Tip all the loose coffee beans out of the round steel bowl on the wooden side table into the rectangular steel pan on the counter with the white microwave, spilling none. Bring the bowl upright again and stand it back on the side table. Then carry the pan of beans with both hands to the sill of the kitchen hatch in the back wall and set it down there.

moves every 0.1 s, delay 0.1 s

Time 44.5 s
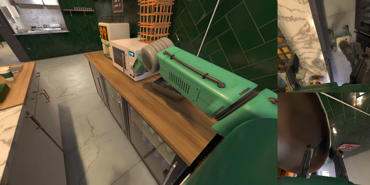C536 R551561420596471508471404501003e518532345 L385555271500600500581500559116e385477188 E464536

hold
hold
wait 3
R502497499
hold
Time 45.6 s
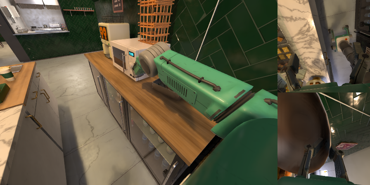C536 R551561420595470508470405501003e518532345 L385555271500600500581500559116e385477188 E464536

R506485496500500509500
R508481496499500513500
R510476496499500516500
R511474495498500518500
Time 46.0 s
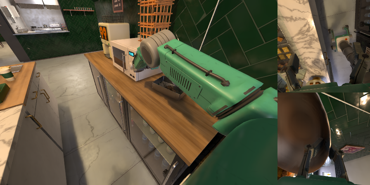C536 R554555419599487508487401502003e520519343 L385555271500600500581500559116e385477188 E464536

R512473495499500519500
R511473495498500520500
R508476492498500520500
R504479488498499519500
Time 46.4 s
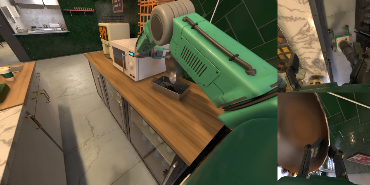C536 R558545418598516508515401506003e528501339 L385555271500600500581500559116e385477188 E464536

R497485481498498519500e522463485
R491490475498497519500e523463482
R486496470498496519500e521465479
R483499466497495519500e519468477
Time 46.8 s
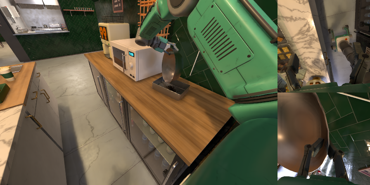C536 R556542411592539511538408509003e535488333 L385555271500600500581500559116e384478188 E464536

R480501465497495520500
R479503466496495520500
R479505467496496519500
R479506467495496519500
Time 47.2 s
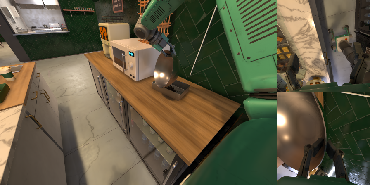C536 R547544396574565515563424518003e546472321 L385555271500600500581500559116e385478189 E464536

R478506468495495519500
R477507468495495519500e530490491
R476509468494495519500
R475510469493495519500
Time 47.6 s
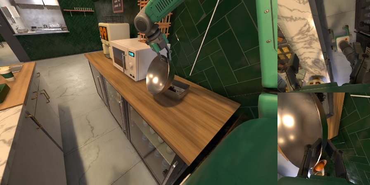C536 R537548383553583515578445528003e558467316 L385555271500600500581500559116e385478189 E464536

R474510469493495519500
R472511469493495519500
R471512468493495519500e527504505
R471513468493495519500e526507508
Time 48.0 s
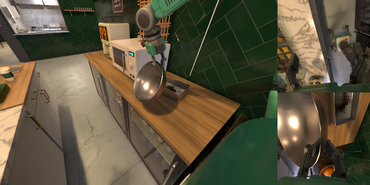C536 R526553370529595509587470539003e569466314 L385555271500600500581500559116e385478189 E464536

R470514469492495519500
R468514469491495518500
R466514468491495518500
R465515468491495518500
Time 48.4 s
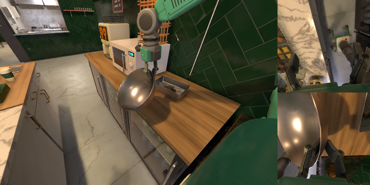C536 R513560358504600499588497547003e576469318 L385555271500600500581500559116e384478189 E464536

R465515467491495518500e513519522
R464515467490495518500e510522525
R462516467489495518500
R460516466489495518500
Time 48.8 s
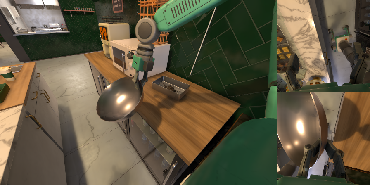C536 R498567344480597485582524552003e580476326 L385555271500600500581500559116e384478189 E464536

R459515465489495518500
R459515464489495518500
R463514467490495516500
R468511472492496513500
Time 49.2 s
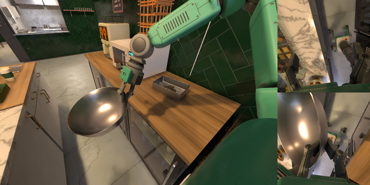C536 R482573330461587470570549552003e577485336 L385555271500600500581500559116e385478189 E464536

R477507480493497510500
R485505486495498507500
R493502493
R498500497499500502500
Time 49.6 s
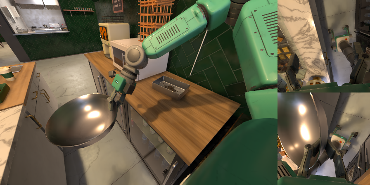C536 R475576324454581463563559551003e573490340 L385555271500600500581500559116e385478189 E464536

hold
R502498500499500502500
hold
R501498499
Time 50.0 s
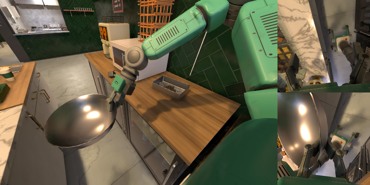C536 R475576325453580463562560550003e574491341 L385555271500600500581500559116e385478189 E464536

hold
B497500500
B492500500
B485500500
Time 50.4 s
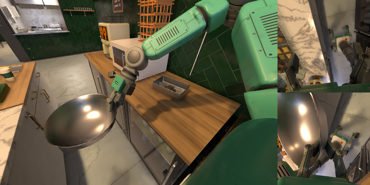C536 R475576324453580463563560550003e574491340 L385555271500600500581500559116e385477188 E464536

R503497497499500502500 B479500500
B473500499
R502497498 B468500499
B462500500
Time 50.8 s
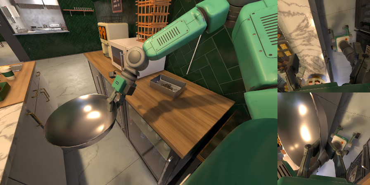C536 R475576324452580462562561550003e575491341 L385555271500600500581500559116e385477188 E464536

B456500500
B451500499
B446500499
B442500499
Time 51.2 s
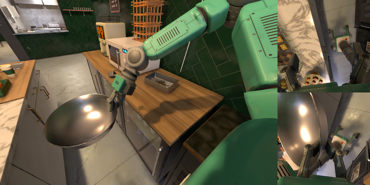C536 R475576324453580462562561550003e575491341 L385555271500600500581500559116e385477188 E464536

B438500499
B434500499
B431500500
B428500499
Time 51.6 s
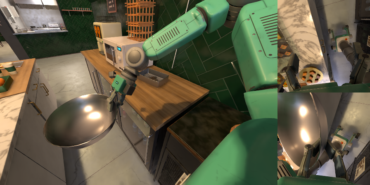C536 R475576324453580462562561550003e575491341 L385555271500600500581500559116e385477188 E464536

B426500499
B424500499
B423500499
B422500499
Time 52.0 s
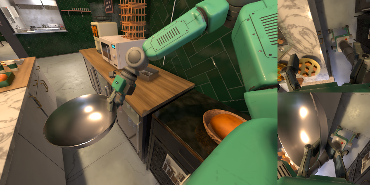C536 R475576324452580462562561550003e575492341 L385555271500600500581500559116e385478189 E464536

B422500499
B422500499
B422500499
B423500499
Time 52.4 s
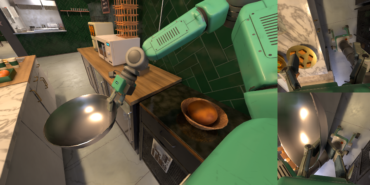C536 R474576324452580462562561550003e574492341 L385555271500600500581500559116e385478189 E464536

B425500499
B428500499
B430500499
B433500499
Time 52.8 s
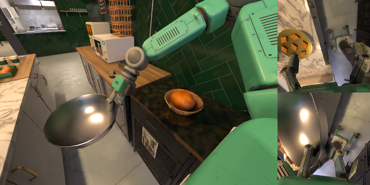C536 R474576324452580462562561550003e572492344 L385555271500600500581500559116e382478192 E464536

B436500500
B440500500
B444500499
B449500499
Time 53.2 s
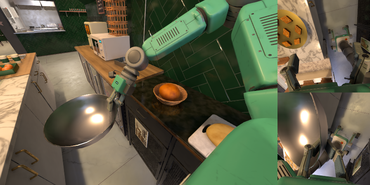C536 R474576325452580462562561550003e574492342 L385555271500600500581500559116e384478189 E464536

B454500500
B460500500
B465500499
B471500499
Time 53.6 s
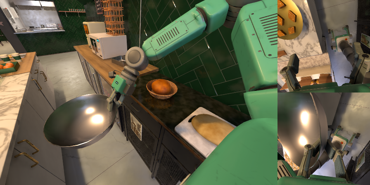C536 R474576325452580462562561550003e574492342 L385555271500600500581500559116e384478189 E464536

B477500500
B483500500
B489500500
B495500500
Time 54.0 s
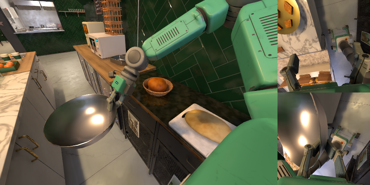C536 R474576325452580462562561550003e574492342 L385555271500600500581500559116e384478189 E464536

B496500500
B493500500
B487500500
B481500500
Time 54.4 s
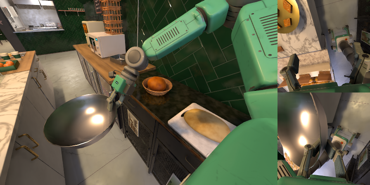C536 R475576324453580462562561550003e575492340 L385555271500600500581500559116e385477188 E464536

B474500500
B468500500
B463500500
B458500501
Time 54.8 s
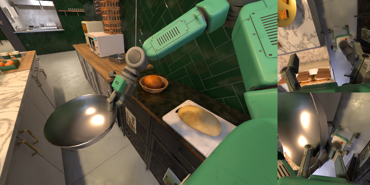C536 R475576324453580462562561550003e575491341 L385555271500600500581500559116e385477188 E464536

B452500501
B448499500
B444499500
B439499501
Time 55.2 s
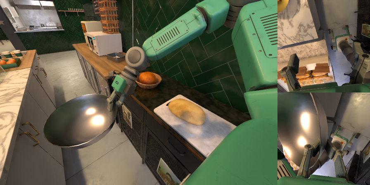C536 R475576324453580462562561550003e575491341 L385555271500600500581500559116e385478189 E464536

B435500501
B432500500
B430500500
B427499501
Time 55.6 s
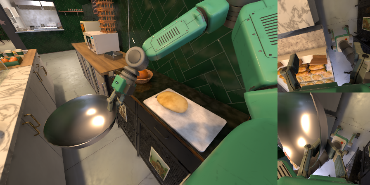C536 R475576324452580462562561550003e575492341 L385555271500600500581500559116e385478189 E464536

B425499501
B423499500
B422500500
B421500501
